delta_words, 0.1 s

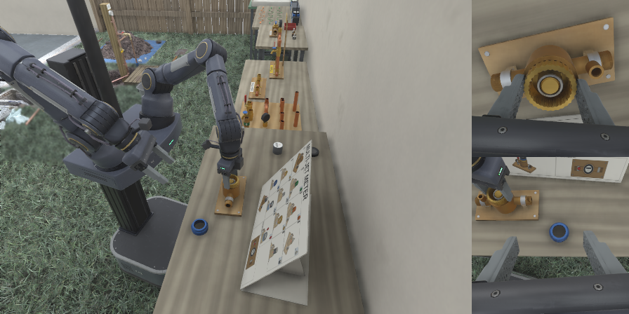R -212 557 588, 62 79 -3, -4 0 -100, 74. L -28 735 719, 0 100 1, 41 -1 91, 58. Base. Camera 1673, -1 66 76, 100 1 0

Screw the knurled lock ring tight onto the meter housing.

R right 0 tipaway 0 L right 1 near 1 cw 29 close 12 B500500500
